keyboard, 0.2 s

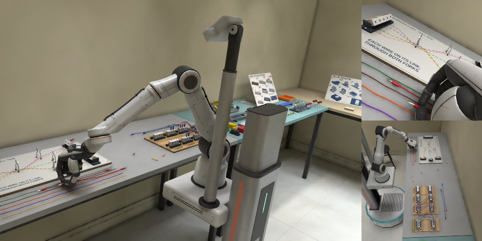R -401 764 1329, -11 98 -13, -75 0 66, 0, tips 25 54 154, 27 76 157, 9 62 95, -14 59 84, -31 58 76. Base. Camera 785, 4 31 95, 99 -12 0

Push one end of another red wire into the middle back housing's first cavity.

> d1 r4 w1 middle 0 0 -1 ring 0 0 -1 little 0 0 -1
